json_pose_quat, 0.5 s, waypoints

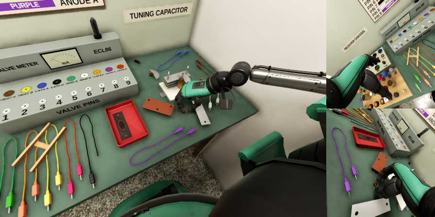R 355 -286 835, 0 0 -100, 71 70 0, 18, tips 15 30 124, 23 63 126, 6 63 125, -10 40 66, -22 39 60. L 320 378 1071, 0 0 -100, -100 0 0, 96, tips 15 12 123, 21 -106 124, 4 -106 125, -13 -107 122, -28 -104 102. Base. Head -28 47. Camera 134 -37 1261, 49 -32 -81, -46 -89 7
{"right": {"position": [0.355, -0.286, 0.835], "rotation": [0.001, 0.387, 0.922, 0.002], "gripper": 0.018, "thumb": [0.015, 0.030, 0.124], "index": [0.023, 0.063, 0.126], "middle": [0.006, 0.063, 0.125], "ring": [-0.010, 0.040, 0.066], "little": [-0.022, 0.039, 0.060]}, "left": {"position": [0.320, 0.378, 1.071], "rotation": [0.000, 0.707, -0.707, 0.000], "gripper": 0.096, "thumb": [0.015, 0.012, 0.123], "index": [0.021, -0.106, 0.124], "middle": [0.004, -0.106, 0.125], "ring": [-0.013, -0.107, 0.122], "little": [-0.028, -0.104, 0.102]}, "base": [0.000, 0.000, 0.000], "head": [-0.481, 0.820]}

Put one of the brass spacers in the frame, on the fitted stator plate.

{"right": {"position": [0.355, -0.286, 0.826], "rotation": [0.001, 0.388, 0.922, 0.002], "index": [0.024, 0.063, 0.126], "little": [-0.021, 0.039, 0.060]}}
